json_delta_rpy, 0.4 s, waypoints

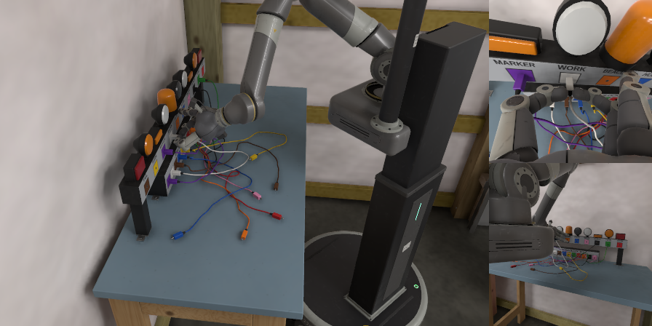R 421 563 1021, 70 47 -53, 63 -76 15, 6, tips 0 -16 157, 30 101 174, 0 13 159, -30 103 174. Base. Camera -619 1119 1778, 63 -50 -60, -62 -78 0

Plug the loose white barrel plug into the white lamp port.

{"arm": {"position": {"x": -0.7, "y": -1.9, "z": 1.2}, "rotation": {"roll": 0.0, "pitch": -0.1, "yaw": -0.2}, "grip": 0.07, "thumb": {"thumb_x": 0.0, "thumb_y": -3.3, "thumb_z": 0.6}, "index": {"index_x": 0.0, "index_y": 1.0, "index_z": 0.0}, "middle": {"middle_x": 0.0, "middle_y": 2.4, "middle_z": 0.5}, "ring": {"ring_x": 0.0, "ring_y": 1.0, "ring_z": 0.0}}, "base": {"forward": 0.5, "left": 0.0, "turn_left": -0.1}}
